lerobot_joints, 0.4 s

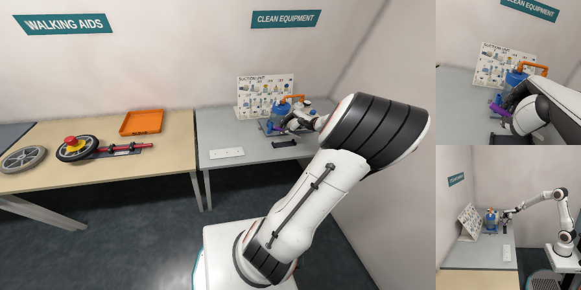R joints 48 19 108 61 48 -91, 604 -320 126, 31 31 -90, 93 -31 21, 12, tips 21 49 176, 34 82 178, 9 83 178, -14 59 80, -31 59 73. Torso joints 465. Base. Camera 20 144 691, 67 -9 -74, -14 -99 0
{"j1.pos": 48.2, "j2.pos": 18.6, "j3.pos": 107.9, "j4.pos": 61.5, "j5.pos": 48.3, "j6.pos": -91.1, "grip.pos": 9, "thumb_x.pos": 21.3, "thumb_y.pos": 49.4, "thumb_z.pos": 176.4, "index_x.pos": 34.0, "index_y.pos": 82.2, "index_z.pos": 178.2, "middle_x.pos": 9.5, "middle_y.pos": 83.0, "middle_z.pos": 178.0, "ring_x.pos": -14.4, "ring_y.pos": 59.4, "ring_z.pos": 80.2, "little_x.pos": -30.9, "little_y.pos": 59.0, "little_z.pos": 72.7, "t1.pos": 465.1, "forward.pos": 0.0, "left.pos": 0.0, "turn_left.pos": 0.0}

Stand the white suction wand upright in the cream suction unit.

{"j1.pos": 50.3, "j2.pos": 17.5, "j3.pos": 112.3, "j4.pos": 77.2, "j5.pos": 52.4, "j6.pos": -93.0, "grip.pos": 0, "thumb_x.pos": 23.4, "thumb_y.pos": 71.7, "thumb_z.pos": 169.0, "index_x.pos": 31.8, "index_y.pos": 71.4, "index_z.pos": 174.5, "middle_x.pos": 8.5, "middle_y.pos": 72.1, "middle_z.pos": 173.1, "ring_x.pos": -14.4, "ring_y.pos": 61.4, "ring_z.pos": 79.2, "little_x.pos": -30.3, "little_y.pos": 59.0, "little_z.pos": 72.5, "t1.pos": 465.1, "forward.pos": 0.0, "left.pos": 0.0, "turn_left.pos": 0.0}
